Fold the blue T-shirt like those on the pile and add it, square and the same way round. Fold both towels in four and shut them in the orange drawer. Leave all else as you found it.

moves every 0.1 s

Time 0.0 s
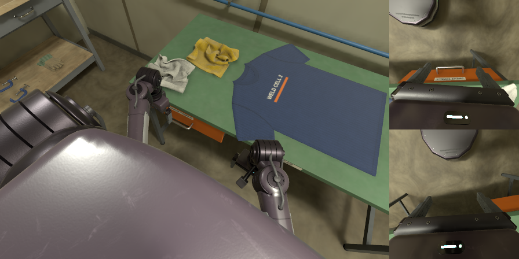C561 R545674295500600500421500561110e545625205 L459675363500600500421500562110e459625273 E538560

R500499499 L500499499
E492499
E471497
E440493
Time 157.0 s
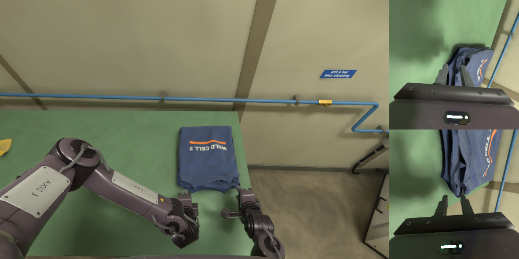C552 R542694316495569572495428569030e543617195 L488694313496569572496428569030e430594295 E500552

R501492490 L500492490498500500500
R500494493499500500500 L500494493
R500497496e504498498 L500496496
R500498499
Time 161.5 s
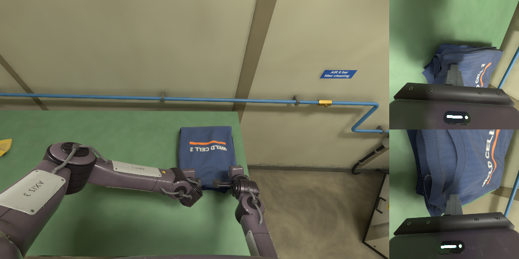C552 R537700338496578562495438578000e541626219 L491700336496578562495438578000e429595293 E500552

R500500501 L500499501
hold
hold
hold
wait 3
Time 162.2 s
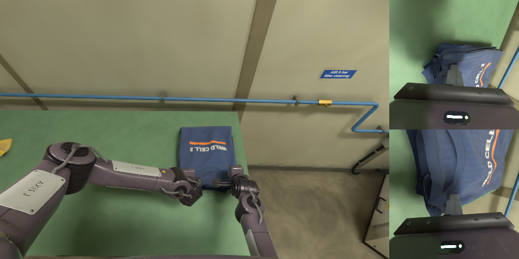C552 R537700339496578562495438578000e541626219 L491699336496578562495438578000e429595294 E500552

R500496499499500500500 L500496499499500500500
R500490498 L499491498498500500500
R500484496498499500500e507500496 L499485496498500500500
R501479493497500500510e514501495 L499479494497501500510
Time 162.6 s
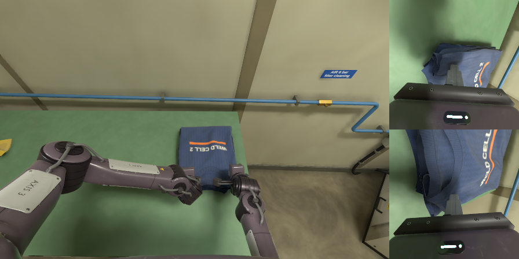C552 R537696338496580560495440580000e542626217 L491696335496580560495440580000e426594293 E500552

R503474488494501500500e511500494 L497475492494501499500
R505472484491501500520e506499495 L493473490491501499520
R508473481490501499500 L486473490490501500500
R512474480490501499529 L481475491491501500526
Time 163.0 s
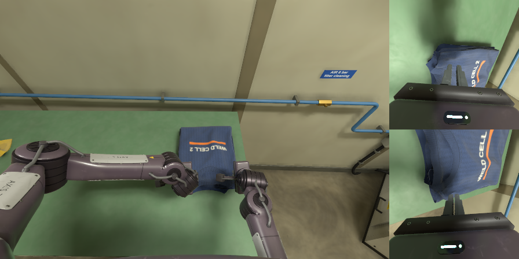C552 R540685332497586550496450586010e546626214 L488685331498587550496450586017e416592292 E500552

R515478478491501499500 L477479492491501499500
R518481477492501499512 L474481493491501499508
R520483477492502500500 L471483493492502500500e476485495
R520486477492501500507 L470486493493501500506e476484495
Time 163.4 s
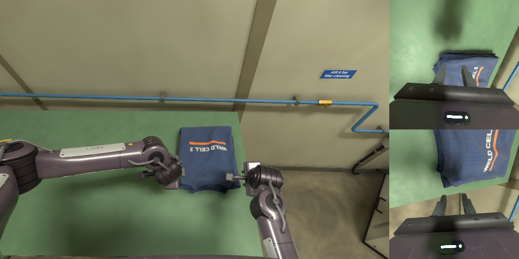C552 R547676322499592539497461592037e549625210 L477676328500592538498462592037e405587289 E500552

R520488477493501499500 L469488494493501500500
R521490476493501499504 L469490495493501500505
R519493479494501500500 L472492496494501500500
R516496483495501500500 L477495496495500500500
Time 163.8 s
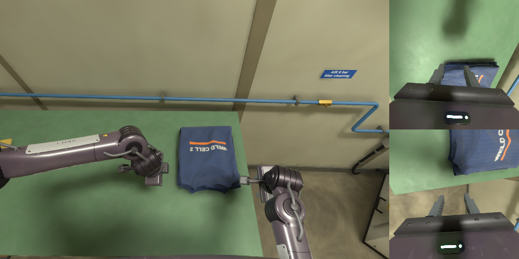C552 R556671312500596529498471596048e549623206 L463671327500596529499471596048e395581284 E500552

R512497487 L483496497497500500500
R509498491498500500500 L488497498498500500500
R505499494
R502499498500500500503 L499499499500500500503
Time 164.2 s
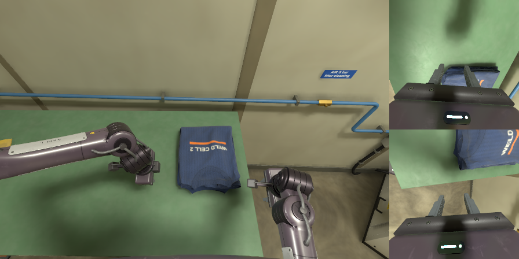C552 R560670308500597526499474597048e547623205 L458670326501597525499475597048e391579282 E500552

hold
hold
hold
hold
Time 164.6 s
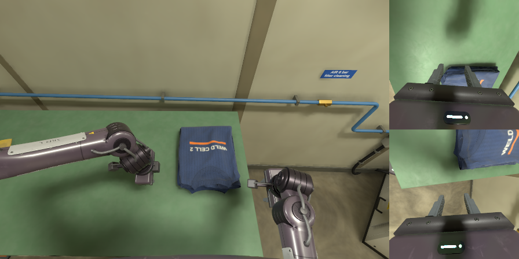C552 R560670308500597526498474597051e547623205 L457670326501597526499474597051e391579282 E500552

hold
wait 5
B500501500
B500503500
B500507500
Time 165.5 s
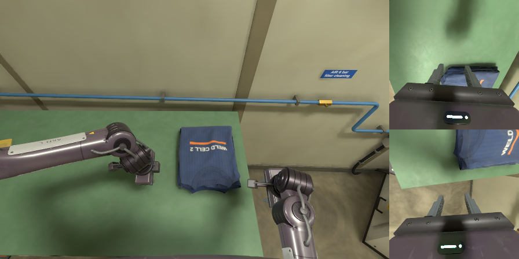C552 R560670308500597526499474597051e547623205 L457670326501597526499474597051e390579282 E500552

L500500498 B499512500
B499516500
B499519500
R498499499 L498499499 B499523500
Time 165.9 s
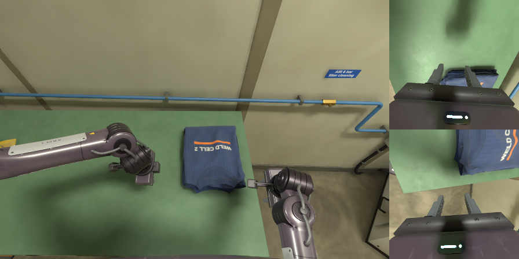C552 R560670308500597526499474597051e547623205 L457670326501597526499474597051e391579282 E500552

B499527500
B499530500
B499533499
B499536499
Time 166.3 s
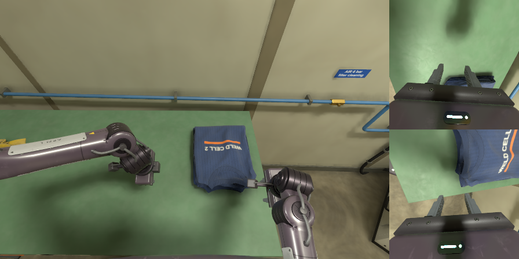C552 R560671308500597526499474597051e547623205 L457670326501597526499475597051e390579282 E500552

B498540500
B498543500
B498546500
B498549500
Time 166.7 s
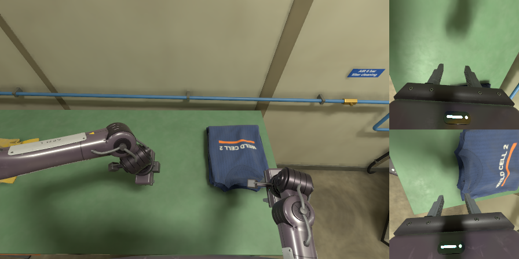C552 R560670308500597526499474597051e547623205 L457670326501597526499474597051e390579282 E500552

B498551500
B498553499
B498555499
B498557499
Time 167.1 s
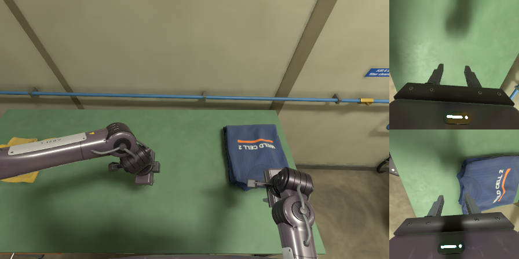C552 R560670308500597526499474597051e547623205 L457670326501597526499474597051e391579282 E500552

B498559500
B497561500
B497563500
B497563499
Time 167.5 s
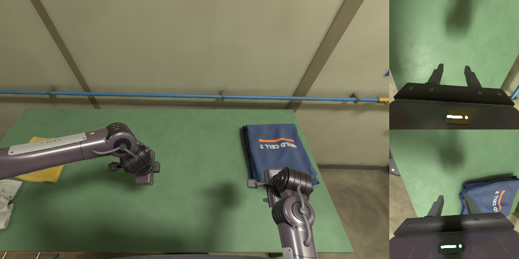C552 R560670308500597526499474597051e547623205 L457670326501597526499474597051e391579282 E500552

B498564499
B498565500
B497565500
B497565500
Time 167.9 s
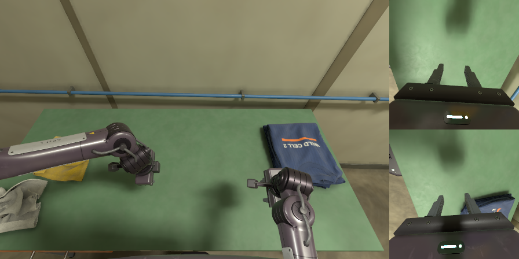C552 R560670308500597526499474597051e547623205 L458670326501597525499475597051e391579281 E500552

B497566499
B498566499
B498565499
B497564500
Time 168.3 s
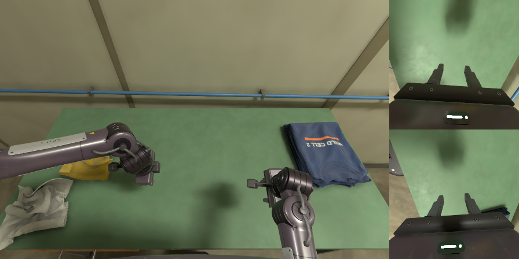C552 R560670308500597526498474597051e547623205 L458670326501597526499474597051e391579282 E500552

B497563500
B498562500
B498561499
B497559499
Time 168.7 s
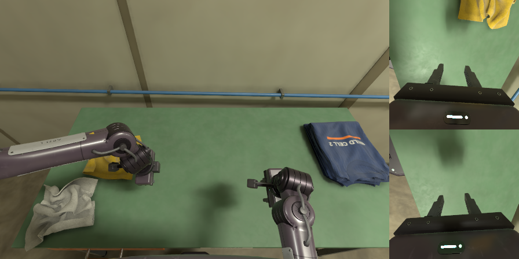C552 R560670308500597526498474597051e547623205 L458670326501597526499474597051e391579282 E500552

B497557500
B498555500
B498553500
B498550500
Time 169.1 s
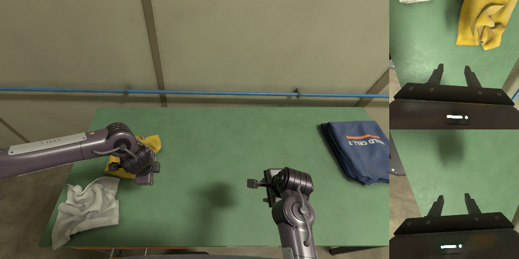C552 R560670308500597526498474597051e548623205 L458670326501597526499474597051e391579282 E500552

B498548499
B498545499
B498542500
B499539500
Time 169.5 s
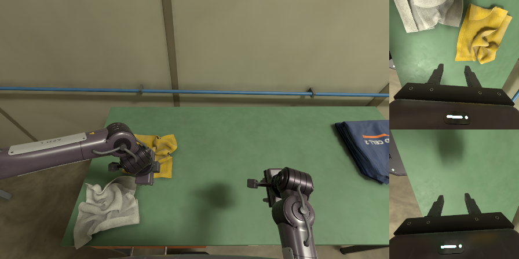C552 R560670308500597526498474597051e548623205 L458670326501597526499474597051e392579282 E500552

B499536500
B499533500
B499529500
B499526499
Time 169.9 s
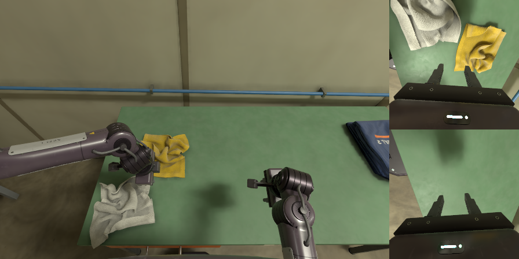C552 R560670308500597526498474597051e548623205 L458670326501597526499474597051e392579282 E500552

R502500499500500500500 B499522499
B499519500
B499515500
B499511500
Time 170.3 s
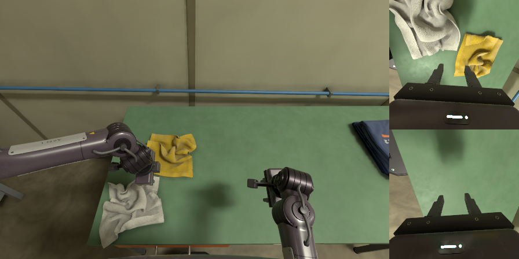C552 R560670308500597526498474597051e548623205 L458670326501597526499474597051e392579282 E500552

B500507500
hold
R501500499
hold
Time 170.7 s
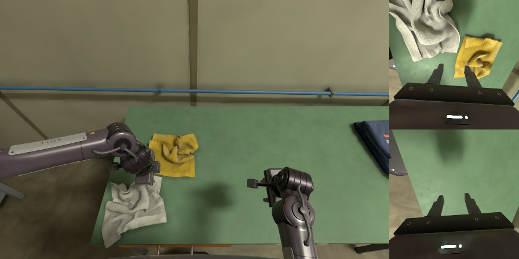C552 R560670308500597526498474597051e548623205 L458670326501597526499475597051e391579282 E500552

hold
hold
hold
hold
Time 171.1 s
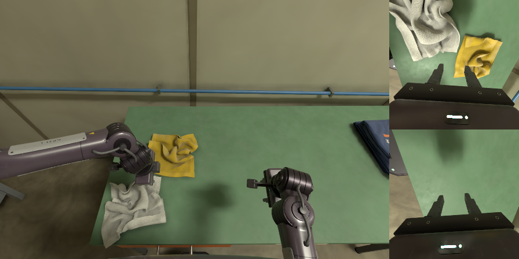C552 R560671308500597526498474597051e547623205 L457670326501597526499474597051e391579282 E500552

hold
hold
hold
B501497505
B502491515
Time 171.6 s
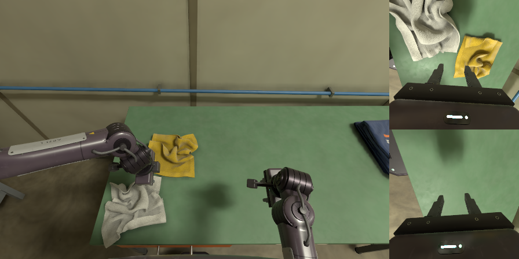C552 R560670308500597526498474597051e548623205 L458670326501597526499474597051e391579282 E500552

B503484527
B505476538
B507470548
B509465558
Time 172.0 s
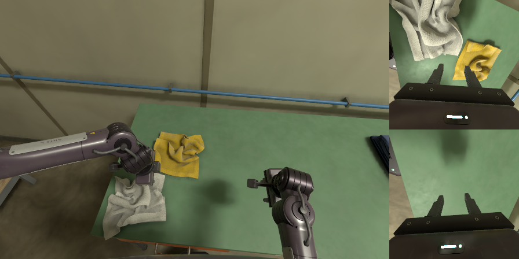C552 R561670309500597526498474597051e548623205 L458670326501597526499474597051e392579282 E500552

B510461565
B511457570
B512455574
B513454576
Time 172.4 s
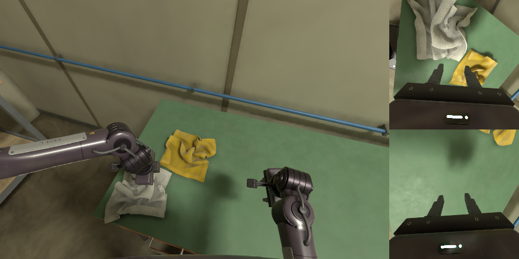C552 R560670309500597526498474597051e548623205 L458670326501597526499474597051e391579282 E500552

B513455575
B512457572
B511459568
B510462562
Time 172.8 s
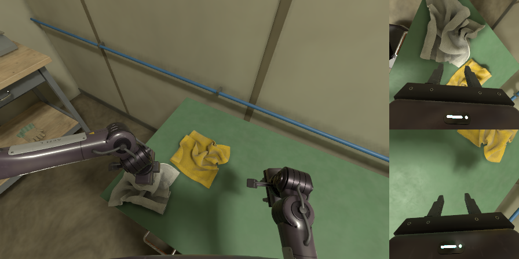C552 R560671309500597526498474597051e547623205 L457670326501597526499474597051e390579282 E500552

B508467555
B506473545
B505480534
B503487523
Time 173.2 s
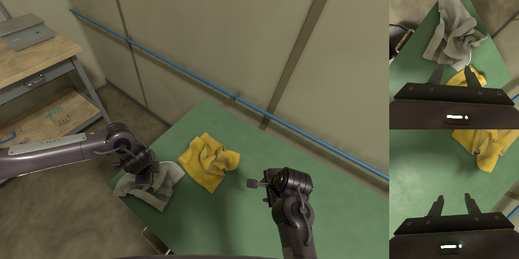C552 R559671308500597526498474597051e547623205 L457670326501597526499474597051e390579282 E500552

B501494511
hold
hold
hold
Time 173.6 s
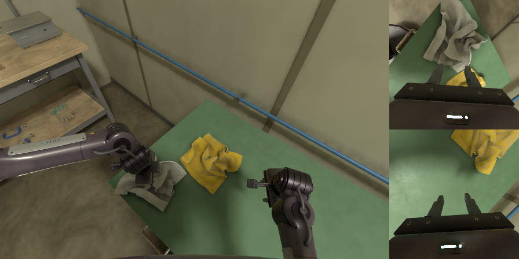C552 R560670308500597526498474597051e548623205 L458670326501597526499474597051e391579282 E500552

hold
hold
hold
hold
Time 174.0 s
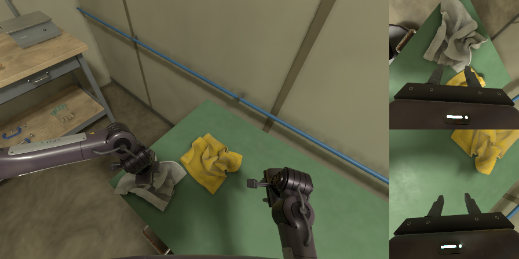C552 R560671308500597526498474597051e548623205 L458670326501597526499475597051e391579282 E500552

hold
R499500503500498500500 L504500499500498500500
R499500508499495499497 L510500499499496500497
R499501513498492499500 L515501499498494499500
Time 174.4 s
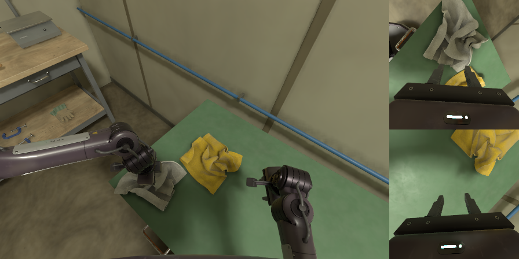C552 R560671310500597525495475597051e549624207 L460671326500597525496475597051e393580283 E500552

R499502518498490499500 L520502499498492499500
R497502522498487499500 L525502498497490499500
R496502525497485498500 L529502498497489499500
R496502527497484498500 L530502498497488499500
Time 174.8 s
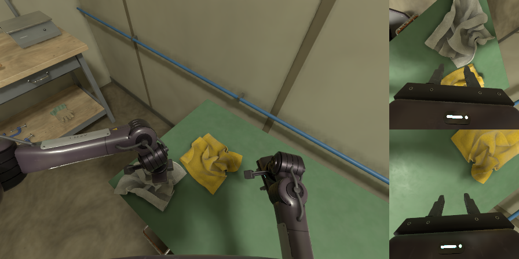C552 R558672320498598521476479595048e549627219 L470672325499598521481479596048e403584289 E500552

R497502528497484498500 L531502498496488499500
R496503527497484498500 L531502498496488498497e532504515
R496502527497484498497 L531503498497488498500e532496517
R496502527497484498500 L530502499497488499500e533491517
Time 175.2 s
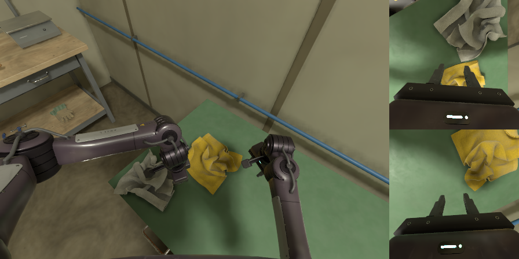C552 R556673333496599515452485587045e550628234 L483673325498599515463485592047e416586295 E500552

R496502527497484498500 L530502498497488499496e534490515
R496502527497485498500 L530502498497488498500e533493512
R496501527497485498500 L530502498496487498500e533494509
R496501527497484498500 L529502498496487498500e533498506
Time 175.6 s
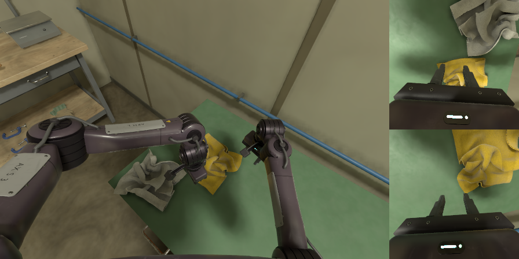C552 R554675345497600509433491573045e552626249 L497675324497600509446491584043e431583300 E500552

R496502527497484498496 L530502498497488498500
R496502527497484498500 L529502498497488499500
R496501527497484498500 L529502498497488499497
R496501523498486498500 L526502498497490498500
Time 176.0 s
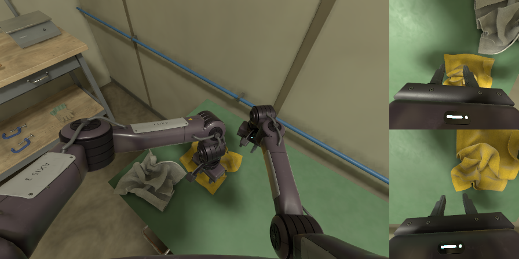C552 R553676358498600503416497554041e553620265 L510676324498600503431496572043e445584300 E500552

R497500518499489499500 L521501498498492498500
R497500513499492499500 L515500498499494499500
R497499509499495499500 L510500498499496499500
R498499504500497499500 L504500498499498499500
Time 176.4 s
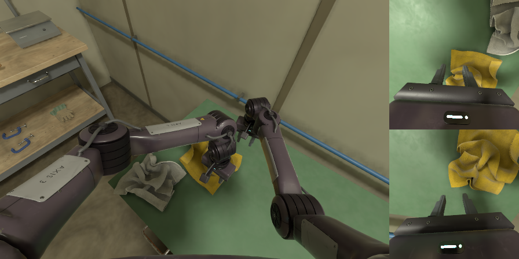C552 R552676364500600500410500543041e554615273 L518676324500600500424500565040e452585298 E500552

R499499500500499500500
hold
hold
hold
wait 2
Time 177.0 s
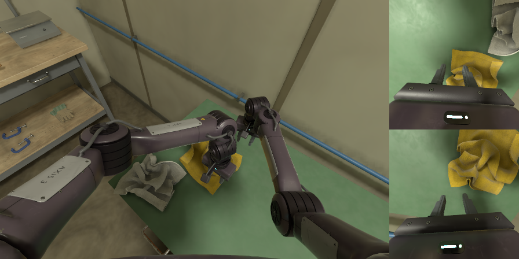C552 R552676365500600500409500542041e554615274 L518677324500600500424500565040e452585298 E500552

R498499498 L498498499
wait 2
R499498499
hold
R499501499 L499502499
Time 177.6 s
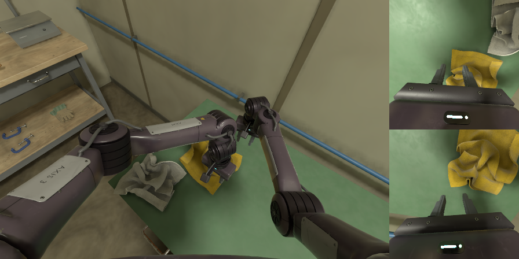C552 R552676365500600500409500542041e554615274 L518676324500600500424500565040e452585299 E500552

R499507498e501505504 L499508499e503506500
R499514498e501514503 L499515498e502515500
R500521499e501518504 L499521499e502521500
R499525499e501518504 L498525499e503523499
